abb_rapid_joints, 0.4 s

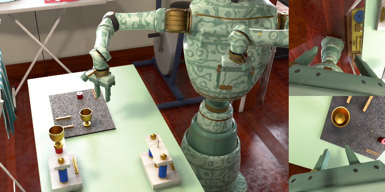R joints 120 114 -120 114 112 -106 70, 257 -551 133, 1 1 -100, -56 -83 -1, 47. L joints 111 11 -92 108 138 -104 129, 348 -16 282, 0 0 -100, 0 -100 0, 110. Torso joints 375. Base. Camera 1662 -314 1139, -82 -3 -58, -5 100 1
T_ROB_R: MoveAbsJ [120.5,113.8,-120.0,113.7,112.0,-105.7,70.4], vmax, fine, tool0;
T_ROB_R: g_MoveTo 46.7;
T_ROB_L: MoveAbsJ [111.5,11.2,-91.8,108.4,138.4,-104.4,129.3], vmax, fine, tool0;
T_ROB_L: g_MoveTo 110.0;
Set_torso [375.0];
Set_base [0.0,0.0,0.0];

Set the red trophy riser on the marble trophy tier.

T_ROB_R: MoveAbsJ [123.8,128.7,-116.6,102.5,107.6,-109.7,37.0], vmax, fine, tool0;
T_ROB_R: g_MoveTo 50.7;
T_ROB_L: MoveAbsJ [111.8,11.2,-91.7,108.4,138.7,-104.5,129.4], vmax, fine, tool0;
Set_torso [373.2];
